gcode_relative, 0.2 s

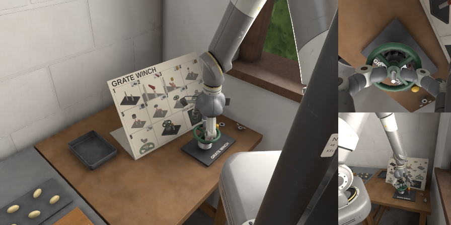R 456 137 91, -1 -1 -100, 100 -2 -1, 21, tips 0 -24 157, 30 108 170, 0 19 160, -30 95 176. Base. Camera -267 336 726, 80 -7 -60, -7 -100 2

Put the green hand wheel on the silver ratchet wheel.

G91 G1 X0.4 Y0.6 Z0.2 A0.0 B0.0 C0.0 S28.9
M100 (thumb) 0.0 -4.0 -0.2
M100 (index) 0.0 2.3 -1.4
M100 (middle) 0.0 5.0 0.2
M100 (ring) 0.0 4.2 -2.1
